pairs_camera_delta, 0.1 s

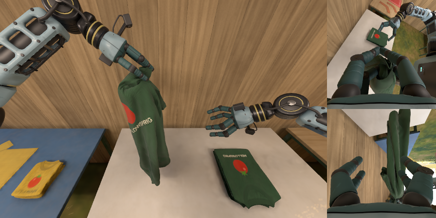R 198 55 449, -77 28 58, -34 58 -74, 80, tips 19 -48 131, 19 48 131, -19 48 131, -19 -48 131. L -54 -115 342, 77 50 40, 27 30 -91, 0, tips 19 1 131, 19 -8 133, -19 4 127, -19 23 130. Base. Head 0 38. Camera 852, 0 -79 -62

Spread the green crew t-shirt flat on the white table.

R: position x=-2 y=+1 z=-2 rotation rx=-0.1 ry=-1.5 rz=-0.5 grip=-1 thumb thumb_x=+0 thumb_y=+1 thumb_z=+0 index index_x=+0 index_y=-2 index_z=+0 middle middle_x=+0 middle_y=-2 middle_z=+0 ring ring_x=+0 ring_y=+2 ring_z=+0 | L: position x=-1 y=+2 z=-4 rotation rx=+0.4 ry=+1.2 rz=+1.7 grip=+1 thumb thumb_x=+0 thumb_y=-29 thumb_z=-22 index index_x=+0 index_y=+44 index_z=-38 middle middle_x=+0 middle_y=+30 middle_z=-28 ring ring_x=+0 ring_y=-41 ring_z=-24 | base forward=+0 left=+0 turn_left=+0.0
